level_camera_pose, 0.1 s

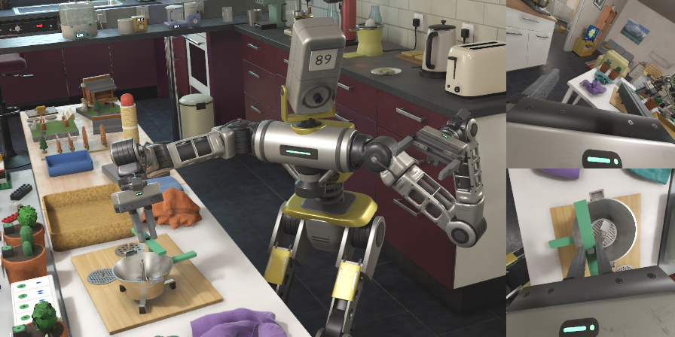R -290 721 1469, 19 94 -28, -85 2 -53, 20. L 354 552 1445, -66 12 -74, -74 -27 62, 110. Base. Camera 878, -2 36 93, 100 5 0
R427680617519594472415502447020 L589638611434512426426473562110 B500500500

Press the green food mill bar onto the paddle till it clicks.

R425682609518594471415501447000
